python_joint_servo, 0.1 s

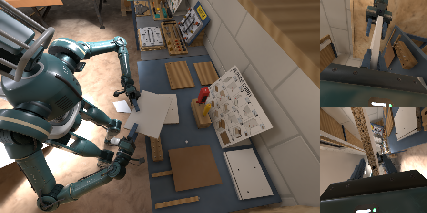R joints 18 41 -21 107 -56 51 -160, 451 -100 1028, 22 98 1, 0 1 -100, 50. L joints 63 52 -90 122 -69 -13 43, 439 3 1029, 47 -88 -1, 0 1 -100, 16. Torso joints 408. Base. Camera 595 -387 1712, -5 53 -85, 99 11 1
right.servo_j([0.307, 0.714, -0.367, 1.866, -0.985, 0.894, -2.797])
right.gripper.move(0.050)
left.servo_j([1.094, 0.910, -1.575, 2.125, -1.203, -0.230, 0.755])
left.gripper.move(0.016)
torso.move(0.408)
base.move(0.000, 0.000, 0.000)

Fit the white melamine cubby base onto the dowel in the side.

right.servo_j([0.372, 0.676, -0.452, 1.863, -1.038, 0.830, -2.758])
left.servo_j([1.092, 0.910, -1.572, 2.128, -1.210, -0.235, 0.753])
left.gripper.move(0.001)
torso.move(0.407)
